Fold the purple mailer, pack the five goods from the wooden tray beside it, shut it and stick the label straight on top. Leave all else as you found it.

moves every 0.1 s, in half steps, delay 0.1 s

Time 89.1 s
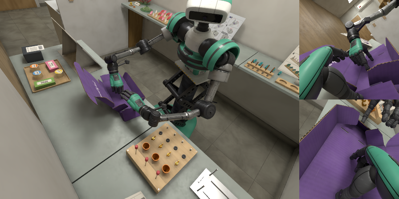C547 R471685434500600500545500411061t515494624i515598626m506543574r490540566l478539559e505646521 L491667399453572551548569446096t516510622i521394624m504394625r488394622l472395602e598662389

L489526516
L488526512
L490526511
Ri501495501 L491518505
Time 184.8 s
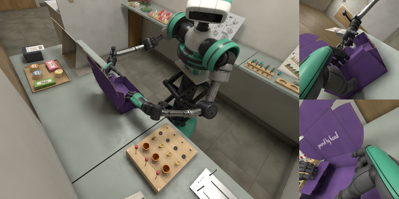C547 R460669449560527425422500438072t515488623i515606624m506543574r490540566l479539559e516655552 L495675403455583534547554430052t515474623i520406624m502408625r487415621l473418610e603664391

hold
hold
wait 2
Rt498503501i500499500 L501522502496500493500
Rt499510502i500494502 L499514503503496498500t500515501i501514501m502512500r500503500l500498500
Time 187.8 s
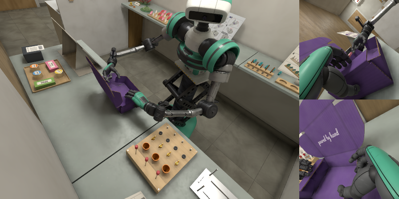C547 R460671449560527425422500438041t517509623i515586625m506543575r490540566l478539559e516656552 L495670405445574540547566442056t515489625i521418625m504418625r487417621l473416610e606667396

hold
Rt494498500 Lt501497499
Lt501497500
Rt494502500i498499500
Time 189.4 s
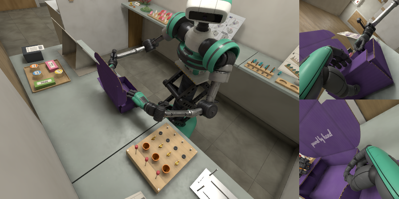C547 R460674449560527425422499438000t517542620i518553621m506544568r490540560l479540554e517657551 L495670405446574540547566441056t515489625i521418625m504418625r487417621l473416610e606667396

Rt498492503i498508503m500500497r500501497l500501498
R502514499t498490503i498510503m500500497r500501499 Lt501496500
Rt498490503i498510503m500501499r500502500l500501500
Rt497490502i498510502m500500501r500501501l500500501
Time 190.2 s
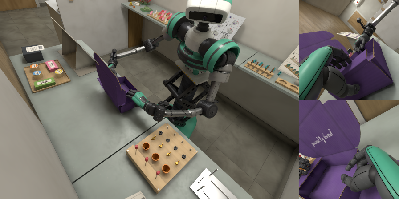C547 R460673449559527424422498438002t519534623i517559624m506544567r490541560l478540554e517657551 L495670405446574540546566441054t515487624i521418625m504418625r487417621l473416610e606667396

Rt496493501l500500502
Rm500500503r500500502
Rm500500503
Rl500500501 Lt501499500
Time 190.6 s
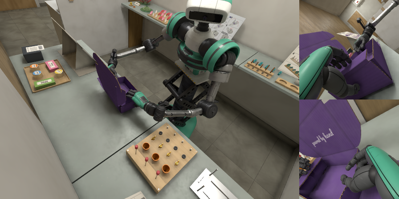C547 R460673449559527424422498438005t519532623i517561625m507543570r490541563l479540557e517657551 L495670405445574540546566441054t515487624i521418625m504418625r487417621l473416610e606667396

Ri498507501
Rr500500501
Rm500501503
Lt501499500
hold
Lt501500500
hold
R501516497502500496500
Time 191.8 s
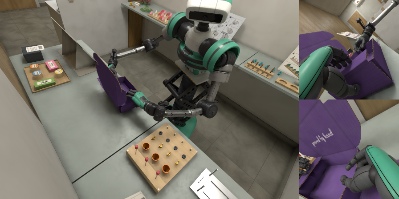C547 R461673449560528425422500438006t518531624i517561625m507543571r490541565l479540558e517657551 L495670405445573540546567441055t515488624i521418625m504418625r487417621l473416610e606667396

R501522497507500489500
R501524497506500490500 Lt500499500
R500524496505500492500
hold
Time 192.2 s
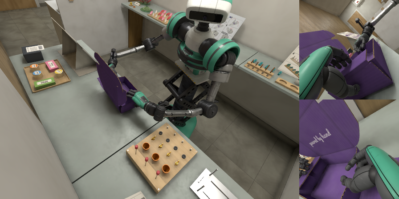C547 R461674449561528426422505438006t518530624i517559624m507543571r490541565l479540558e516656552 L495670405445573540546567441056t515489624i521418625m504418625r487417621l473416610e606667396

hold
R501524497t497505500i498501500 Lt501498500
R502524499t498516496i500490496m499500500r500500499l500500499
R502522499t500527490i503479491m499501498r500500497l500500498
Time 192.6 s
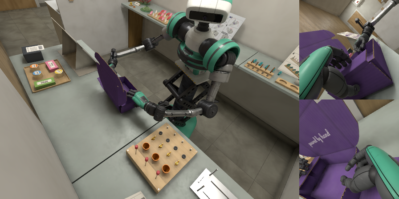C547 R461674449561528426422506438004t518531624i517558624m507543571r490541565l479540558e516656552 L495670405445573540546567441056t515489624i521418625m504418625r487417621l473416610e606667396

R502516499t502531484i505475486m500500497
Rm500500497r500500497l501501498
R503510501t502529485m500500497r500500497l501501498 Lt500497500
Ri505478487m500500497l501501498
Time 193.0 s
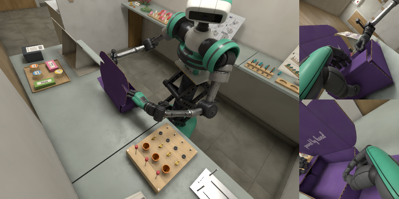C547 R461675449561528426422507438000t518540622i518549621m506544568r490541562l479540556e517656552 L495670405446574540547566442056t515489624i521418625m504418625r487417621l473416610e606667396

Rt502528486i505478488m500500497r499500497l500500498 Lt500496500
Rt501526487i504480489m500500497l500500498 Li499501500
Rt501523490i504482491r500501498l500500498
Rt500518493i502486494m500501498r500501498l500501498
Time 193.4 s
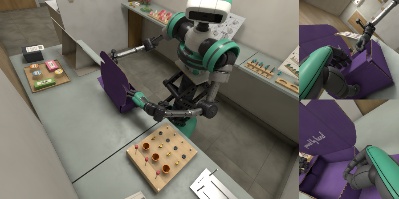C547 R461675449561528426422507438000t518541622i517550622m506544565r490540558l479541553e517656552 L495670405446574540547566442056t515489624i521418625m504418625r487417621l473416610e606667396

Rt500514495i502490496 Lt500496500
Rt499510497i500493497r500501499l500501499
Rt497506498i496496498 Li501500500
Rt498503499i498498500r500502499 Lt499497500
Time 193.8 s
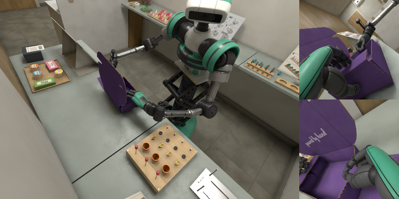C547 R461675449561528426422508438000t518541623i519551623m507545563r490542556l478542551e517656552 L494670405446574540547566441054t515488624i520419625m504418625r487417621l473416610e606667396

Rt498502499i499500500r499501500
Rt498501499i499501500m500500502r500500501l501499501
Rt498500500i499502500m500499503r500499503l501499502
Rt498499500i499503501m500499504r500499504l501499503 L498500501496498500500t500499500i500506500m500506500r500506500l500504500
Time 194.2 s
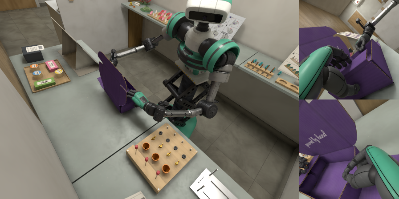C547 R461675450561528426422507438000t518540623i517551624m507545563r490543556l478542551e517656553 L494670405446574540547566442054t515488625i521418625m504418625r487417621l473416610e606667396

R502514499i499503501m500500505r500499504l500499503 L497500502487496498500i500511500m500511500r500511500l500509500
Rt498498500i499503501m500500505r500499503l500499503 L495502503482496497500t500493500i500502500m500501500r500506500l500505499
Ri499504501m500500505r500499503l500499503 L494502506479498496500t500490499
L494502506479498496500t500487499i499500500m500499500r500501500l500501500
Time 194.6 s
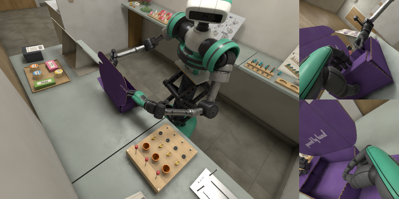C547 R461675450561528426422507438000t518540623i517552624m507544567r490541561l479540555e517656553 L494670405446577533548561438047t515488625i521425625m504426626r487426621l473423609e607667395

Rt497497501m499500504r500500502 L494502506479496496500t500490499i500503500m500502499r500503500l500503500
Rl500500501 L494504506476496498500t500494499i500505499m500503499l500504500
Rr500500501 L496506505471494498500t500495499i500506499m500503499r500503500l500504500
Rm500501503 L498506504468494498500m500502500
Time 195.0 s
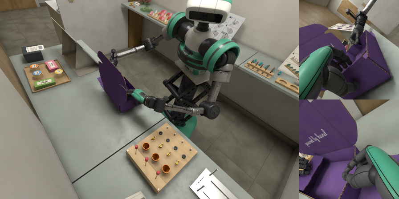C547 R461675450561528426422507438000t518540624i517552624m506543570r490541564l478540557e517656553 L494671406447583519551549430041t516480624i521424625m504425625r487428621l473425609e607665392

Rr500500501 L498508504467494499500t499495499
Rl501500501 L498510504467494499500t499495499m500501500r500502500l500501500
L499510505466494497500t499495500i500502500m500501500l500501500
R501514497 L498508504466494497500
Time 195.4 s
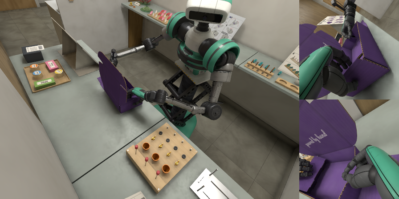C547 R461675450561528426422507438000t518540624i517552624m506543570r490541565l478539558e517656553 L494673406448585497555531423036t516478623i521428625m504427625r487430621l473428609e609664390

L498508504467494499500t500495500i500502500m500502500r500501500l500502500
L498506504474496499500t500493499i500503500m500503500r500502500
Lt500492499i500504500m500503500l500502500
Lt500491498i500505500m500503500r500502500l500502500
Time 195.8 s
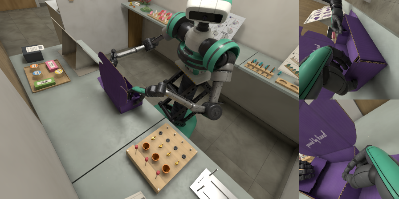C547 R461675450561528426422507438000t518540624i517552624m506543571r490541565l479539559e517656552 L494674406450583475559512420031t515476624i521430625m504429625r487432621l472430609e608663389

L497502499500500500500t500490498i500506499m500503500r500502500l500503500
Lt501489498i500507499m500503500r500503500
Lt501488497i500507498m500503499l500502500
Lt501487497i500506499m500503500r500502500l500502500
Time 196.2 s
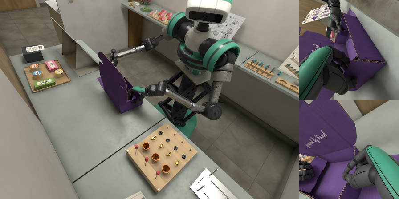C547 R461675450561528426422507438000t518540624i517552624m506543571r490541565l479539559e517656552 L494674406450582474559510420024t515472624i521433625m504433625r487435621l472433609e608663388

Lt501491498i500503499r500502500l500502500
Lt501495499i500501500m500500501
Lt501497499i500499500m500499500
L497504502499500498500t501492498i500502500m500500499
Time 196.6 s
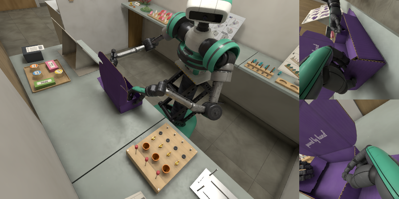C547 R461675450561528426422507438000t518540624i517552624m506543571r490541565l479539559e517656552 L494674406450582473559510420021t515471624i521435624m504435625r487437621l472435609e608663388

L498506501495500499500t502481494i500508498m500503498
L497508499492500498500t502479494i499509498m500504499
L498510501492500498500t502479493i499509497m500504499r500501500l500502500
L498510501492500498500t503480494i499508498m500503500r500502500
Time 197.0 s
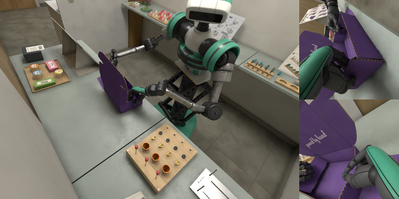C547 R461675449561528426422507438000t518540624i517552624m506543571r490541565l479539559e517656552 L494675405450582470559507420016t515468623i521438624m504437623r487438621l472435609e608662388

L499510503t503480493i500509498m500503500l500503500
L498510501496502498500t504480493i500510497m500503500r500502500
L497514499t504478492i500512496m500504499r500502500l500502500
L499516498498500497500t505477491i500513496m500505499r500503500l500502500
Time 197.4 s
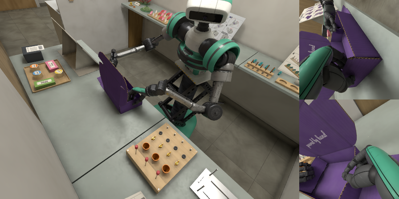C547 R461675449561528426422507438000t518540624i517552624m506543571r490541565l479539559e517656552 L495676405451580467559503420010t514465623i521439624m504440623r487440621l472438609e608662388

L501518497497500495500t505476490i500513495m500505498
L501520497i499514495
L499520498t506477490i499514494m501506497r501504499
Lt507477490i499514495m501507497r501505498
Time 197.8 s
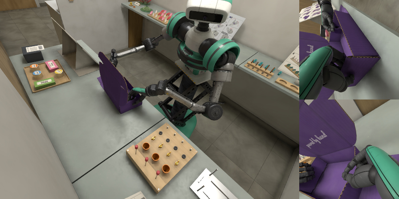C547 R461675450561528426422507438000t518540624i517553624m506543571r490541565l479539559e517656552 L495676404452580465559501419006t513462622i521440624m504441624r487441622l472440609e608662388

Lt508476489i500514494
hold
hold
hold
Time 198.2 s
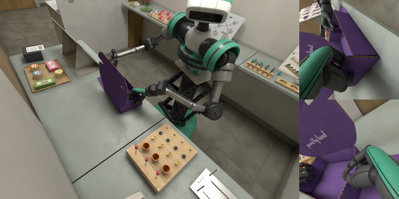C547 R461675450561528426422507438000t518540624i517553624m506543571r490541565l479539559e516656552 L495676404451580465559500419005t513461622i521442624m504441623r488441621l472440609e608662388

Lt508478490i499513495
L497518499501500497500t507482493i499510496m500506497r500504498
L492520498497500502500t503493498i500504499m500502499r500502499
L485524495493500509500t500501500i501500500m500499500r500499500
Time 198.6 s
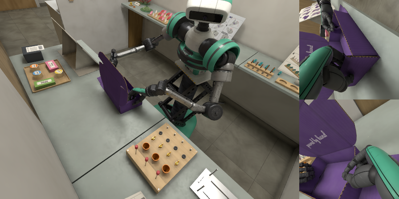C547 R461675450561528426422507438000t518540624i517553624m506543571r490541565l479539559e517656552 L495676404451580465559500419005t513461621i520442624m504441623r488441621l472440609e608662388

L481526491491500512500i501498500l500498500
L480524489489500513500t500500499i500498500m500497500r500497500l500497500
L481518491489500513500t500500499i500498500m500497500r500497500l500497500
L484516493491500512500t501503500i500495500m500494501r500493500l500494500
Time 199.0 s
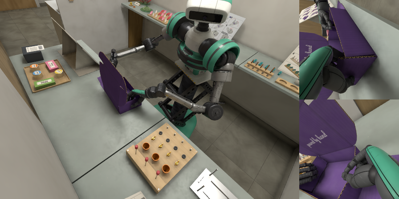C547 R461675450561528426422507438000t519540624i517552624m506544572r490541565l479539559e517656552 L492679403445573460559500419012t512466622i521439624m504439623r488440621l472438609e610663389

L484514493491500512500t502509501i500489500m500492501r500489500l500490500
L484514493491500512500t503511502i499488501m500493502l500490500
L488514495t503509502i499490501m500495501
L495514499t501504501i499494501
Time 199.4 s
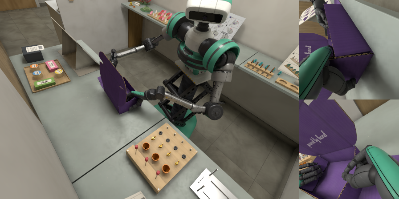C547 R461675450561528426422507438000t519540624i517552624m506544572r490541565l479539559e517656552 L489681401439565455559500419030t514475623i521428625m504431624r488430621l472429609e612664391

L496518500t500500501i500500501
L496522500t500499500i501504500
L494522501i501506500
L494522501
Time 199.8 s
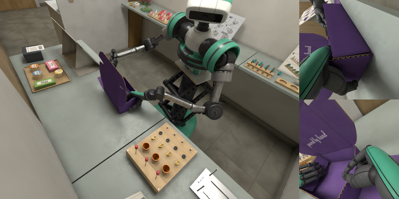C547 R461675450561528426422507438000t519540624i517553624m506544572r490541565l479539559e517656552 L489682402439565456559501419037t515478625i521425626m504429625r488428621l472426609e611665391

L494520501497500502500
L494520501
hold
hold
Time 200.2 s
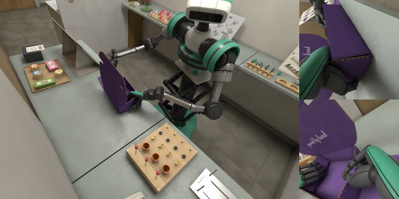C547 R461675450561528426422507438000t519540624i517553624m506544572r490541565l479539559e517656552 L488682403439566456558501419035t515478624i521428626m504429625r488428621l472426609e610665391

hold
L497514495i500506500m500505500r500504500l501505500
L499510494
L499506491i500501499m500505500r500504500l500505500
L501502490m500505500r500504500l500505500
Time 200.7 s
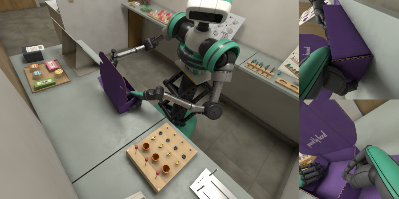C547 R461675450561528426422507438000t519540624i517553624m506544572r490541565l479539559e517656552 L488682403439566456558500419031t515478624i521431626m504432625r488431621l473430609e610665391

Lm500505500r500504500l500505500
L500504493t501487498i499509499m500503499r500505500l500504500
L500504493t502473492i499516496m500505497
L500504493t504465486i499520494m500508496
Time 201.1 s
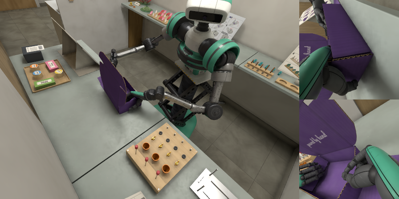C547 R461675450561528426422507438000t519540624i517553624m506544572r490541565l479539559e517656552 L488682402439565455559500419026t515475624i521432625m504436626r488436621l472436609e611664391

L501504495t503470487m500506497
Lt503469486i499514495m500506498r500504500l500503500
L501504497i499514496m500506499r500505501l500504500
Lt503470486i500514495m500507498r500505500l500505500
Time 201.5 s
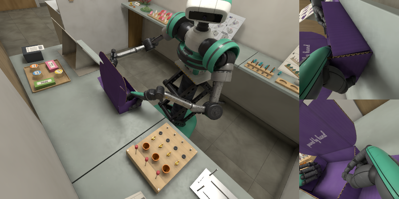C547 R461675450561528426422507438000t519540624i517552624m506544572r490541565l479539559e517656552 L489682401440565453561498420010t516467622i520442623m504442623r488439621l472437609e611665391

L499508498t503469486i500515495m500508498r500504500l500504500
L501514497t504468485m501508497r500504500l500504500
L501518497m501507498r501505498
L501522497t504468485r501506498e515502503
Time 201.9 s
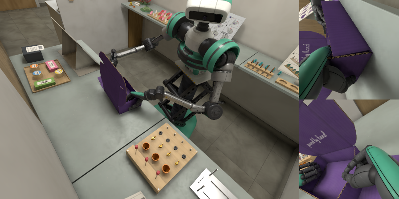C547 R461675450561528426422507438000t519540624i517552624m506544572r490541565l479539559e517656552 L489682401441565453561498421006t515466623i520445624m504444623r487443622l472443609e611665391

L502526496
L501530495i499514494
L501530495
L501530495
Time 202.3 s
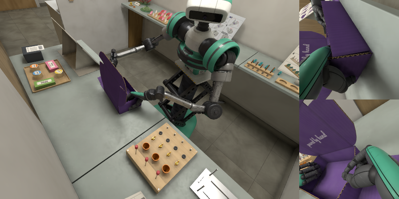C547 R461675450561528426422507438000t519540624i517553624m506544572r490541565l479539559e517656552 L489682401441566453561499421006t514466623i519446624m505445624r488444622l472444609e611665392

hold
hold
L499528494499508505500t503483494i501507497m500503499r500503499
L499526494499510505500t501500500i501500500m500501500r500501500
L496524493500512507500t500501500i500499500m500499500r500499500l500499500
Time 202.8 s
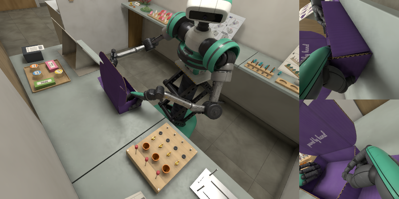C547 R461675450561528426422507438000t519540624i517553624m506544572r490541565l479539559e516656552 L489682401441566454561498421006t514467623i519446624m505445624r488444622l472444609e611665392

L495522491500512507500t500501500i499498500m500498500r500498500l500498500
Lt500500499i499498500m500497500r500496500l500497500
Lt500500499i499498500m500497500r500496500l500496500
L496522493t501505500i501490501m500489501r501491499l500488500
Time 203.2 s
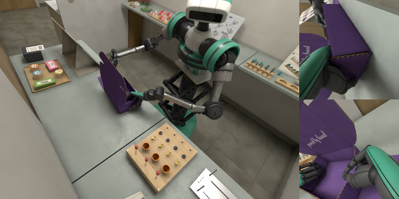C547 R461675450561528426422507438000t519540624i517553624m506544572r490541565l479539559e517656552 L489682401439566456558499418014t514472624i518443624m504443624r487443622l472442609e611664390

L495522496t501509501i501484501m500486501r500486500l500488500
L494522497t501509501i502483500l500491500
L493522500t501504500i502493500l501493500
L493524500t500499500i502500500
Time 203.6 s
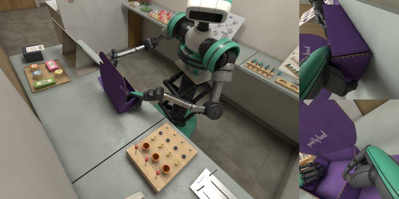C547 R461675450561528426422507438000t519540624i517553624m506544572r490541565l479539559e517656552 L488682402438566457557500418036t515479624i519427625m504429625r488429622l472430609e610664390

L493524500
L493522500496502505500
L493522500
L491522501
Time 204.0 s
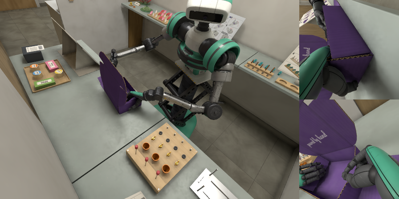C547 R461675450561528426422507438000t519540624i517553624m506544572r490541565l479539559e517656552 L487683403438566458556500417037t515479624i521427625m504428625r488427622l473425609e610664390

L492522502
hold
hold
Lt501497500
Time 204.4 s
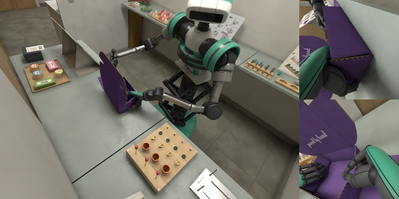C547 R461675450561528426422507438000t519541624i517553624m506544572r490541565l479539559e517656552 L487683403437566459555501417038t515481624i521427625m504428625r488427622l473425609e610664390

L493520500
L492514498t501496500
L491508493494498506500
L490504492r500502500l500501500
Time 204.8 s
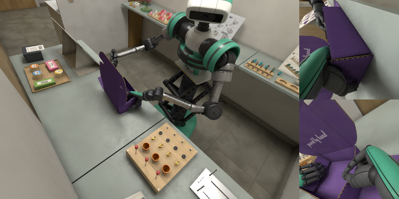C547 R461675450561528426422507438000t519541624i517553624m506544572r490541565l479539559e517656552 L487682403437566459555500416038t515480624i521427625m504428625r488427622l473425609e609664390

L489498490494498506500t500491499i500503500m500501500r500505500l500505500
L489494486493498509500t500486497i500507499m500503499
L488492484493498509500i499508498
L489494486495500508500t499491498i500505499m500503500r500502500l500502500
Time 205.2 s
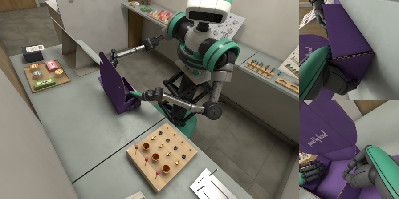C547 R461675450561528426422507438000t519540624i517553624m506544572r490541565l479539559e517656552 L486681401435562456556500417030t517475624i521430625m504430624r488432622l473430610e610664390

L489496490t498496499i500501500r500502500l500502500
L491500493498500504500t497499500i500499501m500500501
L491502493t497501501i500499501
L494506497r500502500l500502500
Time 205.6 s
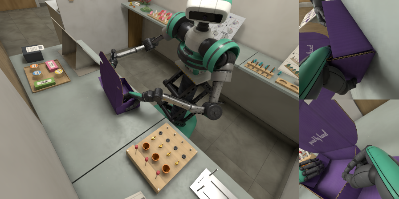C547 R461675450561528426422507438000t519540624i517553624m506544573r490541565l479539559e517656552 L484680399433559455556500417027t515473624i521431625m504431625r488434622l473432610e609663389

L496510498t501500500i500501500m500501500
L497514499t501499500r500502500l500503500
L497516499
L497518502r500501500
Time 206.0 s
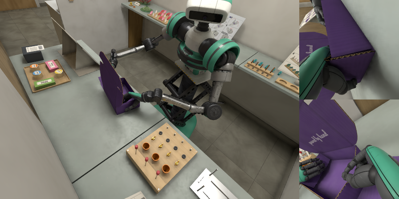C547 R461675450561528426422507438000t519540624i517553624m506544573r490541565l479539559e517656552 L483680399433559455556500417028t515474624i521431625m504432625r488436622l473434610e609663390

L495518503
L495520503t501500500
L493520504
L494522506
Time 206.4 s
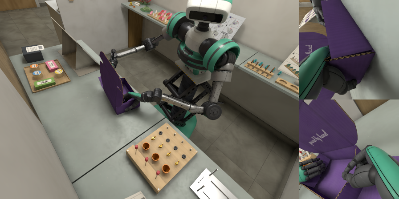C547 R461675450561528426422507438000t519541624i517553624m506544573r490541565l479539559e517656552 L483681399433560455556500417029t514475624i521431625m504432625r488437622l473435610e608663390

L492522507
hold
hold
hold
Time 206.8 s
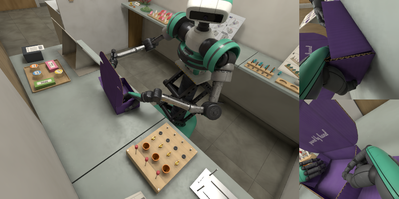C547 R461675449561528426422507438000t519541623i517553624m506544573r490541565l479539559e517656552 L483681399433560457555500416030t514477624i521431625m504432625r488437622l473435610e608663389

L496512500496500505500t501498500i500499500m500499500r500499500l500498500
L497504499496504505500t501501500i500497500m500496500r500494500l500494500
L498496497495504503500t501504500i500494500m500493500r500490500l500489500
L501490495497504502500t501505499i500494500m500493500r500490500l500489500
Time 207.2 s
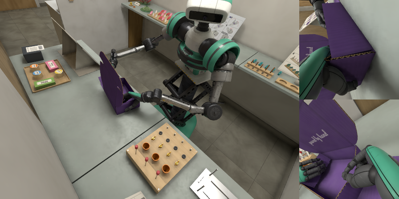C547 R461675450561528426422507438000t519540624i517553624m506544573r490541565l479539559e517656552 L483681400432560458552500415035t515479625i521429625m504430625r488433622l473431610e608662388

L500490493499504503500i500495500r500492500
L500494493t500502500
L500498493l500499500
R503516498 L499500494
